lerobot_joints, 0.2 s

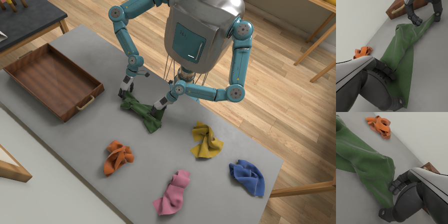R joints 68 36 -95 99 24 -64 83, 517 -141 815, 2 0 -100, 100 0 2, 46, tips 15 16 124, 21 77 125, 4 77 125. L joints 56 33 -81 102 24 -60 57, 486 86 815, 1 0 -100, -93 36 -1, 47, tips 14 -15 124, 21 -76 125, 4 -78 125. Torso joints 325. Base. Camera 949 357 1792, -44 -20 -87, -60 79 12
{"right_j1.pos": 68.2, "right_j2.pos": 35.7, "right_j3.pos": -94.6, "right_j4.pos": 99.1, "right_j5.pos": 23.7, "right_j6.pos": -63.6, "right_j7.pos": 83.0, "right_grip.pos": 48, "right_thumb_x.pos": 15.0, "right_thumb_y.pos": 16.5, "right_thumb_z.pos": 124.4, "right_index_x.pos": 20.7, "right_index_y.pos": 77.0, "right_index_z.pos": 125.3, "right_middle_x.pos": 4.5, "right_middle_y.pos": 77.3, "right_middle_z.pos": 125.4, "left_j1.pos": 56.1, "left_j2.pos": 33.4, "left_j3.pos": -80.6, "left_j4.pos": 102.1, "left_j5.pos": 23.6, "left_j6.pos": -60.1, "left_j7.pos": 57.0, "left_grip.pos": 49, "left_thumb_x.pos": 14.3, "left_thumb_y.pos": -15.0, "left_thumb_z.pos": 124.3, "left_index_x.pos": 21.3, "left_index_y.pos": -75.6, "left_index_z.pos": 125.2, "left_middle_x.pos": 4.3, "left_middle_y.pos": -77.6, "left_middle_z.pos": 125.2, "t1.pos": 325.0, "forward.pos": 0.0, "left.pos": 0.0, "turn_left.pos": 0.0}

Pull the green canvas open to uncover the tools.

{"right_j1.pos": 68.0, "right_j2.pos": 35.5, "right_j3.pos": -94.8, "right_j4.pos": 98.7, "right_j5.pos": 23.5, "right_j6.pos": -63.4, "right_j7.pos": 83.1, "right_grip.pos": 32, "right_thumb_x.pos": 16.0, "right_thumb_y.pos": 27.5, "right_thumb_z.pos": 122.4, "right_index_x.pos": 20.6, "right_index_y.pos": 70.0, "right_index_z.pos": 124.3, "right_middle_x.pos": 4.5, "right_middle_y.pos": 73.3, "right_middle_z.pos": 124.4, "left_j1.pos": 55.8, "left_j2.pos": 33.4, "left_j3.pos": -80.7, "left_j4.pos": 101.7, "left_j5.pos": 22.8, "left_j6.pos": -59.6, "left_j7.pos": 57.2, "left_grip.pos": 32, "left_thumb_x.pos": 15.3, "left_thumb_y.pos": -27.0, "left_thumb_z.pos": 122.3, "left_index_x.pos": 21.3, "left_index_y.pos": -70.9, "left_index_z.pos": 124.3, "left_middle_x.pos": 4.3, "left_middle_y.pos": -73.6, "left_middle_z.pos": 124.2, "t1.pos": 324.5, "forward.pos": 0.0, "left.pos": -0.1, "turn_left.pos": 0.0}
